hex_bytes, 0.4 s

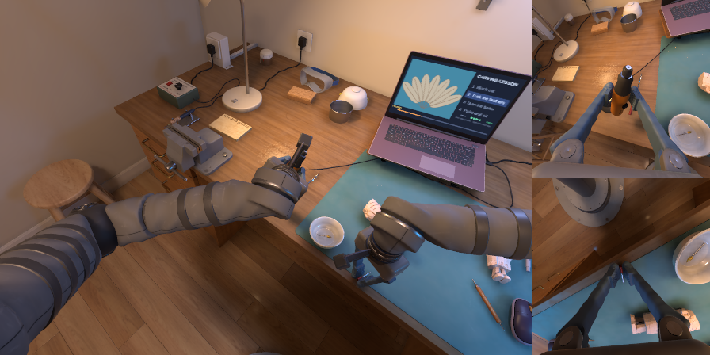R 229 647 234, 0 100 0, -46 0 89, 6. L 67 509 463, 22 59 78, 78 37 -51, 31. Camera 663, 0 76 65, 100 0 0

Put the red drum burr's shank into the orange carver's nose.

7F67BB8007F97FF4ECEF08018018007FF800800FF0
